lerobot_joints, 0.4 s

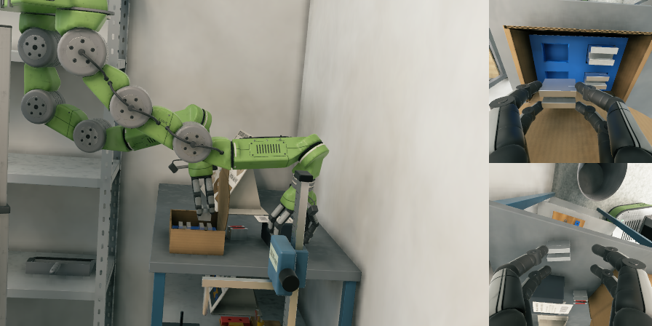R joints 22 45 6 45 57 -123 -151, 628 -353 84, 3 25 -97, -99 11 0, 66, tips 18 -41 147, 18 41 147, -18 41 147, -18 -41 147. L joints -38 3 51 56 41 -125 -31, 487 -109 117, 16 -6 -99, 39 92 0, 49, tips 19 14 147, 18 -51 147, -18 -51 147, -18 14 148. Torso joints 807. Base. Camera -372 -1724 537, 51 84 -15, 86 -51 8
{"right_j1.pos": 21.8, "right_j2.pos": 44.8, "right_j3.pos": 6.2, "right_j4.pos": 44.8, "right_j5.pos": 56.6, "right_j6.pos": -123.2, "right_j7.pos": -151.1, "right_grip.pos": 52, "right_thumb_x.pos": 18.4, "right_thumb_y.pos": -41.4, "right_thumb_z.pos": 146.8, "right_index_x.pos": 18.4, "right_index_y.pos": 40.6, "right_index_z.pos": 146.6, "right_middle_x.pos": -18.4, "right_middle_y.pos": 40.6, "right_middle_z.pos": 146.6, "right_ring_x.pos": -18.4, "right_ring_y.pos": -40.6, "right_ring_z.pos": 146.5, "left_j1.pos": -38.5, "left_j2.pos": 2.6, "left_j3.pos": 51.4, "left_j4.pos": 56.3, "left_j5.pos": 41.1, "left_j6.pos": -125.3, "left_j7.pos": -31.2, "left_grip.pos": 39, "left_thumb_x.pos": 18.5, "left_thumb_y.pos": 13.7, "left_thumb_z.pos": 147.1, "left_index_x.pos": 18.4, "left_index_y.pos": -51.4, "left_index_z.pos": 146.6, "left_middle_x.pos": -18.4, "left_middle_y.pos": -51.0, "left_middle_z.pos": 147.0, "left_ring_x.pos": -18.4, "left_ring_y.pos": 14.2, "left_ring_z.pos": 148.1, "t1.pos": 806.6, "forward.pos": 0.0, "left.pos": 0.0, "turn_left.pos": 0.0}

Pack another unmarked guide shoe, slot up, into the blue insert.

{"right_j1.pos": 21.8, "right_j2.pos": 44.9, "right_j3.pos": 6.1, "right_j4.pos": 44.7, "right_j5.pos": 56.7, "right_j6.pos": -123.2, "right_j7.pos": -151.1, "right_grip.pos": 53, "right_thumb_x.pos": 18.4, "right_thumb_y.pos": -41.6, "right_thumb_z.pos": 146.8, "right_index_x.pos": 18.4, "right_index_y.pos": 40.6, "right_index_z.pos": 146.7, "right_middle_x.pos": -18.4, "right_middle_y.pos": 40.6, "right_middle_z.pos": 146.7, "right_ring_x.pos": -18.4, "right_ring_y.pos": -40.7, "right_ring_z.pos": 146.7, "left_j1.pos": -39.5, "left_j2.pos": 4.1, "left_j3.pos": 50.2, "left_j4.pos": 55.4, "left_j5.pos": 40.2, "left_j6.pos": -123.7, "left_j7.pos": -31.6, "left_grip.pos": 27, "left_thumb_x.pos": 18.4, "left_thumb_y.pos": 4.8, "left_thumb_z.pos": 143.9, "left_index_x.pos": 18.4, "left_index_y.pos": -37.6, "left_index_z.pos": 146.9, "left_middle_x.pos": -18.4, "left_middle_y.pos": -36.4, "left_middle_z.pos": 147.2, "left_ring_x.pos": -18.4, "left_ring_y.pos": 4.1, "left_ring_z.pos": 144.8, "t1.pos": 806.7, "forward.pos": -0.1, "left.pos": 0.0, "turn_left.pos": 0.0}
